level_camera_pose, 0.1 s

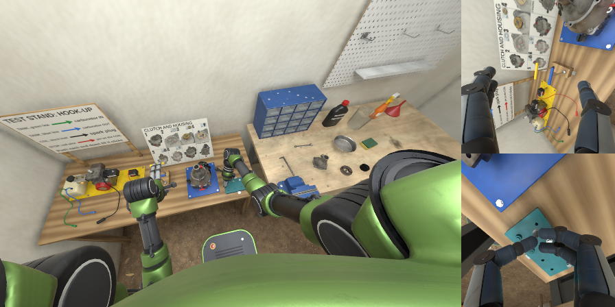R -16 955 381, 0 100 0, 32 0 95, 0, tips 0 -9 129, 12 9 131, -12 7 130. L -327 687 285, -21 64 74, 18 76 -62, 126, tips 0 75 145, 12 -74 147, -12 -74 147. Base. Head -12 58. Camera 1834, 0 85 53, 100 0 0
R496739345500600500532500595000t500500500i500500500m500500500 L418672321479564574518576438126t500500500i500500500m500500500 B500500500 E500500

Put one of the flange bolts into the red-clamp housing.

R496738345500600500533500595000t500502499i500497499
